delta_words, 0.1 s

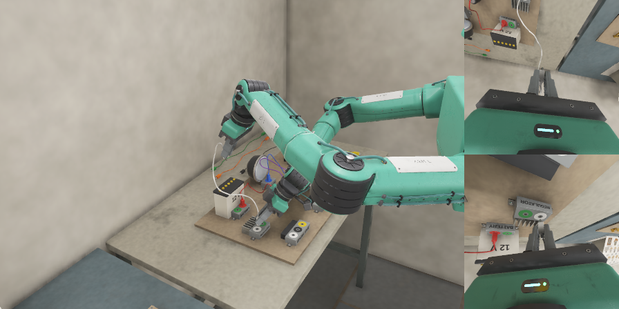R 45 814 1090, -62 78 -1, 0 -1 -100, 11. L -44 520 1025, -38 90 22, -52 -1 -86, 11. Base. Camera 1740, -3 46 89, 100 6 0

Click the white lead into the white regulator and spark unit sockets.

R left 8 down 12 tipaway 0 close 11 L right 0 close 11 B500500500
